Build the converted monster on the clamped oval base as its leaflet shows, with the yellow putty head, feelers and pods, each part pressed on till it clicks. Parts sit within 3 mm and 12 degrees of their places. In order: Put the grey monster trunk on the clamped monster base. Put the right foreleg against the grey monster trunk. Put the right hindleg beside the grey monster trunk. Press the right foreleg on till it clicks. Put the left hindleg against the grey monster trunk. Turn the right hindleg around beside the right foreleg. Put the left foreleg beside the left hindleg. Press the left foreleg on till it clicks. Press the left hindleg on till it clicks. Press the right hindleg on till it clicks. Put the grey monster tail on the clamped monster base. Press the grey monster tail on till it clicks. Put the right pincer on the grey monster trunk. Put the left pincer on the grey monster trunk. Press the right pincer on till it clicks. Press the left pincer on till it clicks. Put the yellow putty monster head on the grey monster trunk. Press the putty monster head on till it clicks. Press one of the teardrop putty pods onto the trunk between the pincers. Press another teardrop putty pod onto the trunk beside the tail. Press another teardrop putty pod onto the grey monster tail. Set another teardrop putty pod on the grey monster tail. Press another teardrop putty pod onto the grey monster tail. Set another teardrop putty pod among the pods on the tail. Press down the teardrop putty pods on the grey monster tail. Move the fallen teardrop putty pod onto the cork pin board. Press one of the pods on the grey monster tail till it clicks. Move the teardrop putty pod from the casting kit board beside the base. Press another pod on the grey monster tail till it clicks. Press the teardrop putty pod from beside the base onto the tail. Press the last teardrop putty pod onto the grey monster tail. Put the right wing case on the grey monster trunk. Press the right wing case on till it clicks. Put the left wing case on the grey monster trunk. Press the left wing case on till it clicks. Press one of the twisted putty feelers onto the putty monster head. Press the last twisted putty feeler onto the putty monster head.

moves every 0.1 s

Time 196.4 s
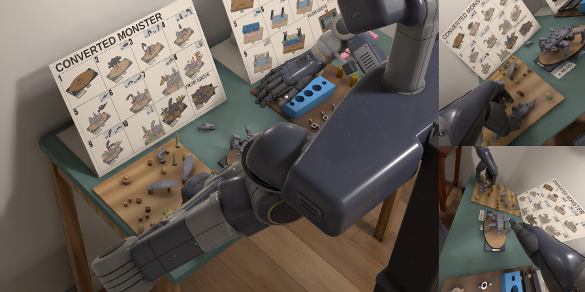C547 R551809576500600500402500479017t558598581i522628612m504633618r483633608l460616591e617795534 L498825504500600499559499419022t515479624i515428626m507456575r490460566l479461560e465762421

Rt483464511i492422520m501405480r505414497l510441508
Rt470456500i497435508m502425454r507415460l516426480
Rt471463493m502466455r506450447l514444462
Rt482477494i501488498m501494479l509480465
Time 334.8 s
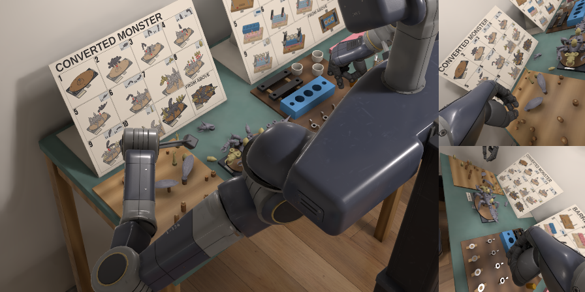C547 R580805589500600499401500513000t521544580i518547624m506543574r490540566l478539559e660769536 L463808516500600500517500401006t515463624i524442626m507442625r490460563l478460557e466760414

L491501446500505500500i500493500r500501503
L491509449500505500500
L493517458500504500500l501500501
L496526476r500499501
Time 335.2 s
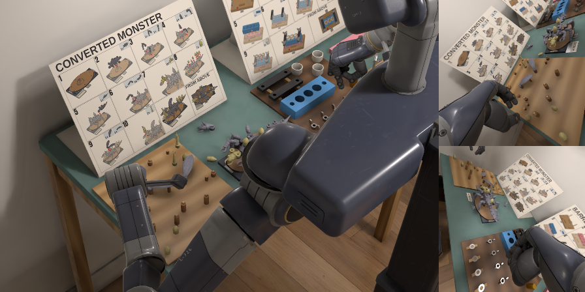C547 R580805589500600500401500513000t521544580i518547624m506543574r490540566l478539559e660769536 L460814496499600501511501401017t515469624i524438625m507438625r490460565l479460559e477758394

L498531492l500501501e508509497
L500526499
L501517500
L501508499500500500500
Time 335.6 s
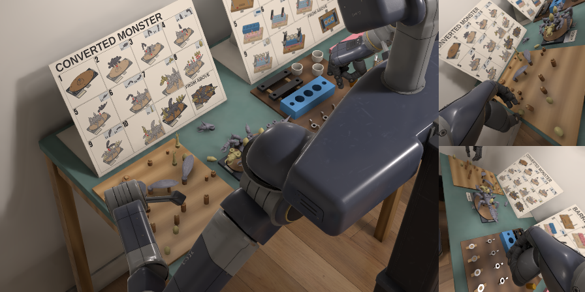C547 R580806589500600499401500513000t521544580i518547624m506543574r490540566l478539559e660769536 L460824495500600500511501401017t515469624i524438625m507438625r490460566l478461560e479762394

hold
hold
hold
L500505500
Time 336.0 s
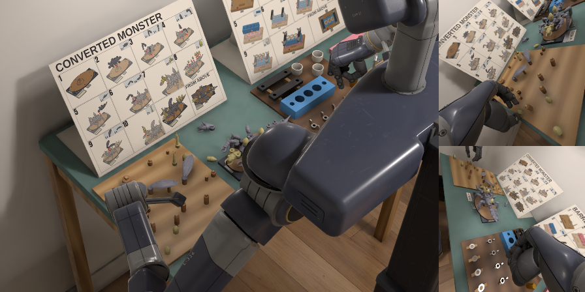C547 R580805589500600500401500513000t521544580i518547624m506543574r490540566l478539559e660769536 L460824495500600501511501401017t515469624i524438625m507438625r490460566l478461560e480762394

L500510500500501500500
L501512499
L501510499
L501508499
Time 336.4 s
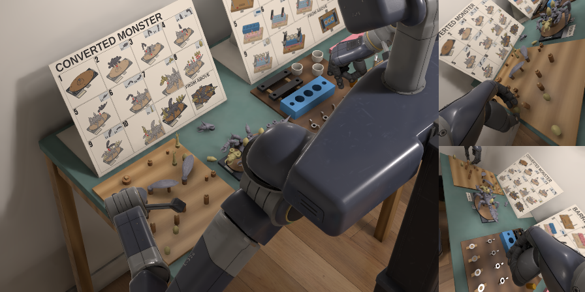C547 R580805589500600500401500513000t521544580i518547624m506543574r490540566l478539559e660769536 L460829495500600500510500401017t515469624i524438625m507438625r490460566l478461560e480764395

L501506500
L500503500
hold
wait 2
Lt500496500i500505500m500505500
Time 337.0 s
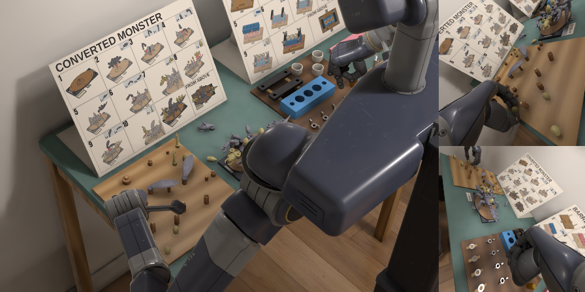C547 R580805589500600500401500513000t521544580i518547624m506543574r490540566l478539559e660769536 L460830495500600501510501401017t515469624i524438625m507438625r490460566l478461560e480765395

hold
Lt500496500i500506500m500505500
Lt500496500i500506500m500505500
Lt500501500m500505500
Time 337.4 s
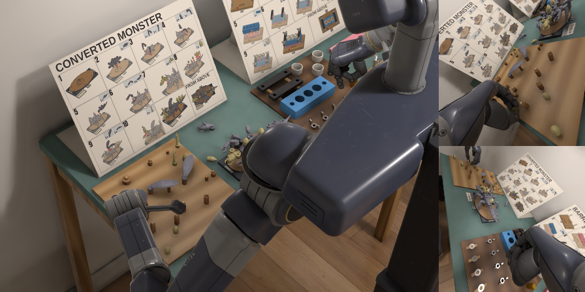C547 R580805589500600500401500513000t521544580i518547624m506543574r490540566l478539559e660769536 L460830495500600501510501401008t515466624i524443626m507443625r490460566l478461560e480765395

Lt500498499i499502499m499501499
Lt501494498i499502499m499501499r500500497l501499498
Lt501492498i499501499
Lt501492498i499503499m500502499r500500497l501500497
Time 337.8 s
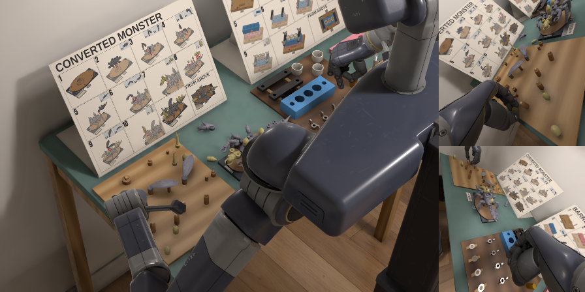C547 R580805589500600500401500513000t521544580i518547624m506543574r490540566l478539559e660769536 L460830495500600500510501401007t515465624i524444626m506444625r490460564l479460558e480765395

L501500499r500500497l500500498
L501498499t500494499i499504499l500500498
L501495499r500500497l500500498
L500490499
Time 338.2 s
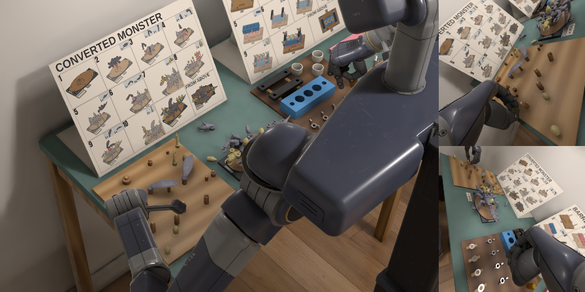C547 R580805589500600500401500513000t521544580i518547624m506543574r490540566l478539559e660769536 L460830495500600500510500401005t515464624i524444626m506444625r490460561l479460556e480764395

L500485500i499505498r500499498l500499498
L501476500
L501465499500500499500
L507460506499501499500e486482502
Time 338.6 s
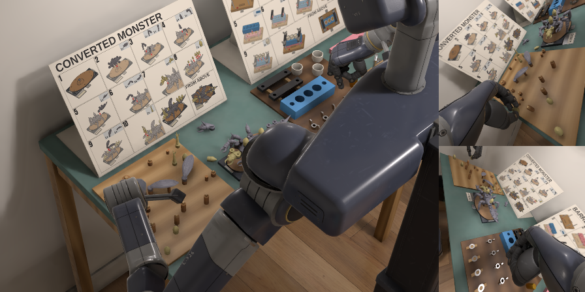C547 R580805589500600499401500513000t521544580i518547624m506543574r490540566l478539559e660769536 L460819495500600501510501401005t514464624i524445626m506444625r490459559l478459554e479760394

L520462519499503500500e481487513
L533473531500505500500e479495525
L543488540500506500500e478505537
L548497545500506501500e480512548
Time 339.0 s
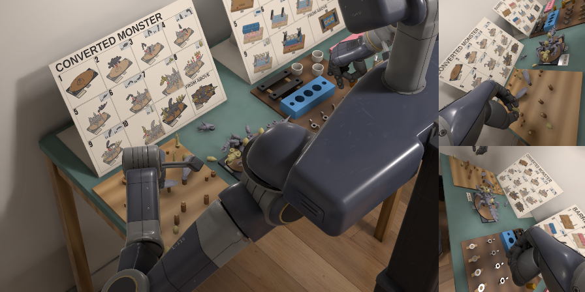C547 R580805589500600500401500513000t521544580i518547624m506543574r490540566l478539559e660769536 L472808508500600500504500400005t514464624i524445626m506444625r490459559l478459554e470758404

L549500546500506501500e484514554
L548499545501506500500e488512558
L548500545501507500500e493511561
L548500545500507500500e498508564
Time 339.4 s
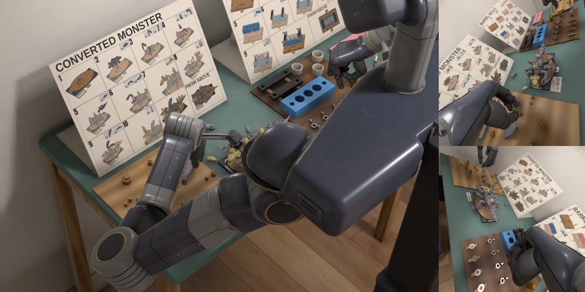C547 R580806589500600499401500513000t521544580i518547624m506543574r490540566l478539559e660769536 L493808528500600500494500400005t514464624i524445626m506444625r490459559l478459554e464763429

L549499545500507500500e503504565
L549499545501507501500e508501565
L549500545501506501500e513499563
L548499545501506500500e518496561
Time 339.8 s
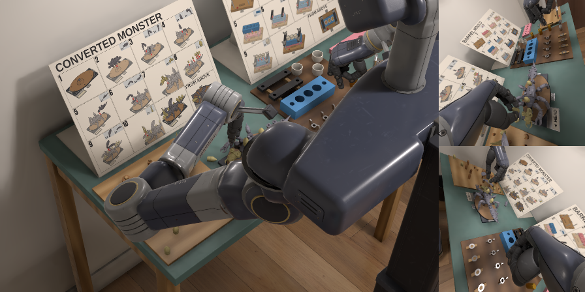C547 R580806589500600499401500513000t521544580i518547624m506543574r490540566l478539559e660769536 L514808549499600499484499401005t514464624i524445626m506444625r490459559l478459554e467764458

L547499545501507500500e523493559
L545499542501507500500e526491553
L541499539501506500500e528490546
L531504529501504500500
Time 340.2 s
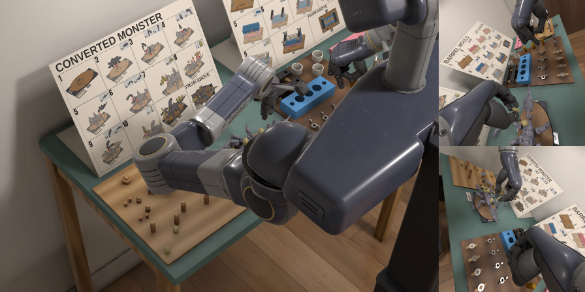C547 R581805589500600499401500513000t521544580i518547624m506543574r490540566l478539559e660769536 L534808568499600499475498403005t514464624i524445626m506444625r490459559l478459554e478760482

L516513515502502500500
L504518504
L499517500
L499511499t502494498i499503499m500501500r500499500
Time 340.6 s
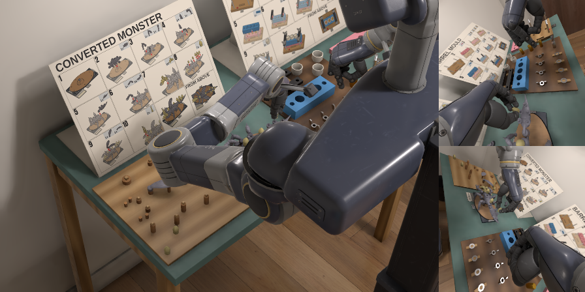C547 R580805589500600499401500513000t521544580i518547624m506543574r490540566l478539559e660769536 L538814572499600500473500404005t514464624i524445626m506444625r490459559l478459554e483762485

hold
L500500499
hold
hold
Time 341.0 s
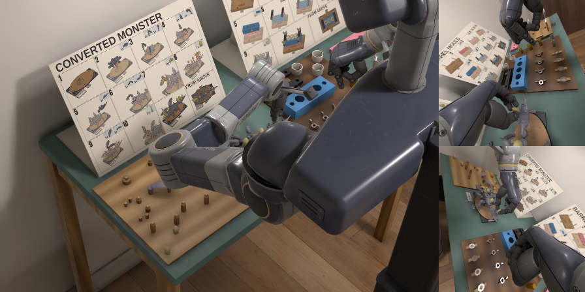C547 R581806589500600499401500513000t521544580i518547624m506543574r490540566l478539559e660769536 L539816573499600500473500404005t515464624i524444626m506444625r490458559l478459554e483763485

hold
hold
L499499499
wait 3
L500499498501500500500
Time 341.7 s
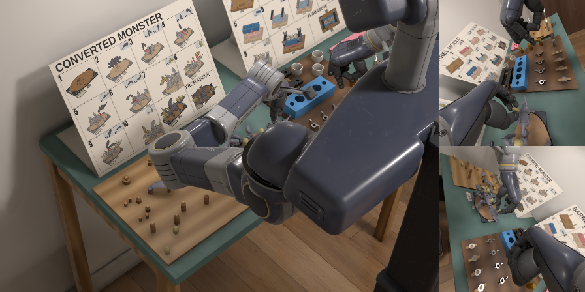C547 R580806589500600499401500513000t521544580i518547624m506543574r490540566l478539559e660769536 L538816573499600500473500404005t515464624i524444626m506444625r490458559l478459554e483763485

L500499498502500500500
L500499498502500499500
L500499498502500499500
L500500497502500499500
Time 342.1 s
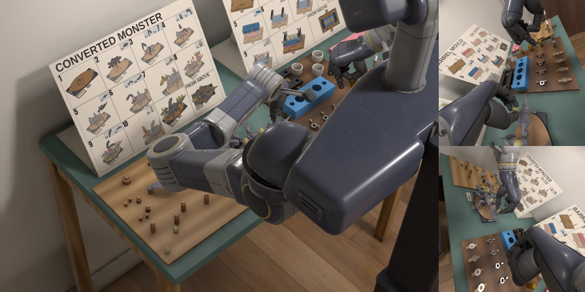C547 R580805589500600499401500513000t521544580i518547624m506543574r490540566l478539559e660769536 L538815572500600503473503404005t515464624i524444626m506444625r490458559l478459554e483764484

L500500497502500499500
L500500498503500499500
hold
hold
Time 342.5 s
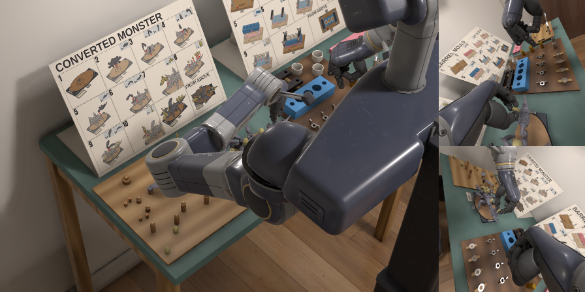C547 R580805589500600499401500513000t521544580i518547624m506543574r490540566l478539559e660769536 L538816572501600506473506404005t515464624i524444626m506444625r490458559l478459554e482765482

hold
L500501498
L500502498
L499503499501500500500
L500504499t500495498i499505498m500502499
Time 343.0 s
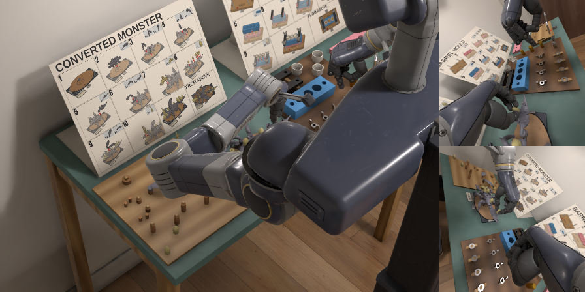C547 R581806589500600499401500513000t521544580i518547624m506543574r490540566l478539559e660769536 L538817572501600507473507404005t515464624i524444626m506444625r490458559l478459554e482766481

L500504498
L500503498t500497499i499504499m500501500
Lm500501500r500500501
Ll501500501
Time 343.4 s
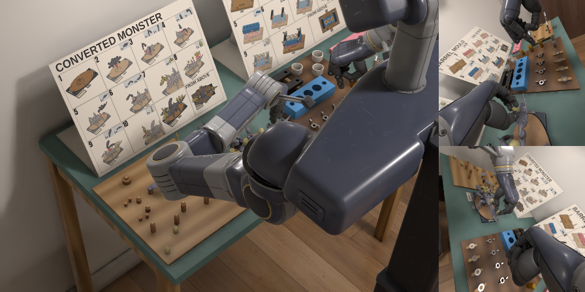C547 R581805589500600499401500513000t521544580i518547624m506543574r490540566l478539559e660769536 L538818572501600507473507404005t515464624i524444626m506444625r490458560l478459554e482766481

Lt501496499
Lt501495499m500502499
Lt501493498i499505498m500503499
L499503498t502487496i499509497m500506498r500500499l500500499
L499504499t503480492i498512495m499509495r500500498l500500498
L499506498r500499497
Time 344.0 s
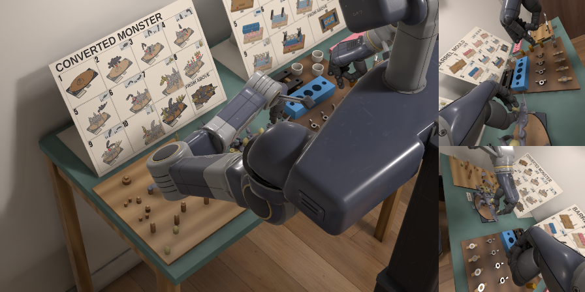C547 R581805589500600499401500513000t521544580i518547624m506543574r490540566l478539559e660769536 L538818572501600507473507404003t515463624i524445626m506445625r490458559l479459554e483767481

L500507498t502480492l500499498e500499501
L499509499m500508497r499499498
L499510499t503481493l500499499
L499510499t502486495i497508497m501505498
